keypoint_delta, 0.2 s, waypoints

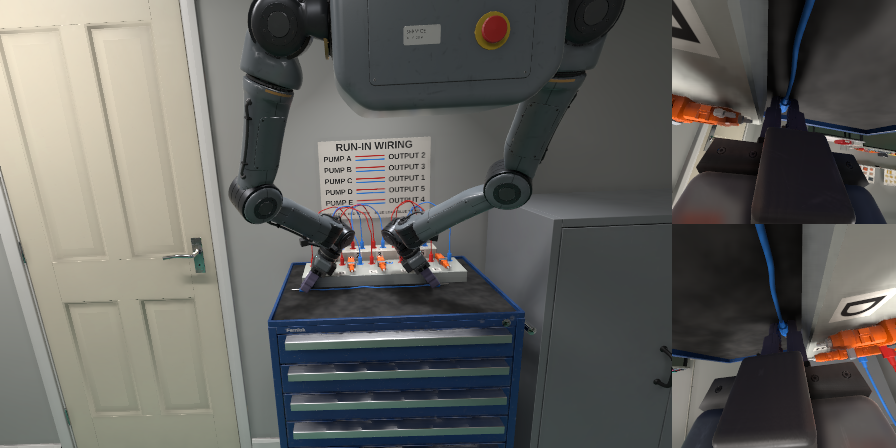R 290 444 1008, 57 82 2, 1 -3 100, 13. L -118 444 1014, -58 82 3, -1 3 -100, 13. Base. Camera 463, -1 23 97, 100 5 0

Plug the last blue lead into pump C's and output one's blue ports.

R500489495501500516501500491 L499490495501500516500500491 B500500500
